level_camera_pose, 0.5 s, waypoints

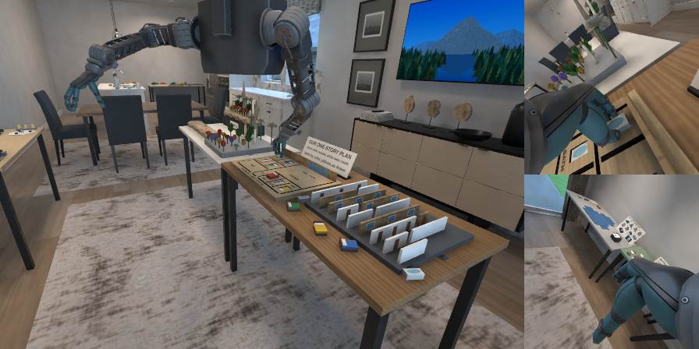R -700 160 1109, 0 100 0, -53 0 -85, 96, tips 15 -12 123, 21 106 124, 4 106 125, -13 107 122. L 119 507 1610, 0 100 1, 47 1 -88, 19, tips 15 -28 124, 24 -62 125, 6 -62 125, -10 -43 56. Base. Camera 1366, 1 37 93, 100 -2 0
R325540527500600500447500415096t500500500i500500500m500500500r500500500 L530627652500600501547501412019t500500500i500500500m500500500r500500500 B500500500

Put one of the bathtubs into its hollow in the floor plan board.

L530627653500600501547501412030t500508500i500491500m500491500r500500501
